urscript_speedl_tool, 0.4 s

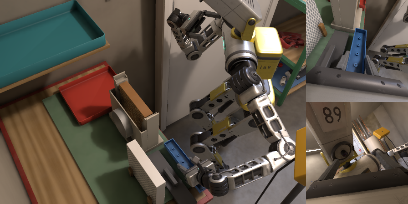R 238 842 1071, 66 -35 -67, -59 32 -74, 110. L 129 1142 596, -45 57 69, 84 1 54, 44. Base. Camera 1197, 0 78 62, 100 0 0

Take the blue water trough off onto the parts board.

speedl(in_tool([0.000, 0.000, 0.000, 0.00, 0.00, 0.00]), a=5) # right
rq_move(0) # right
speedl(in_tool([-0.057, 0.002, 0.042, 0.00, 0.00, 0.00]), a=5) # left
rq_move(171) # left
set_base([0.000, 0.000, 0.000])
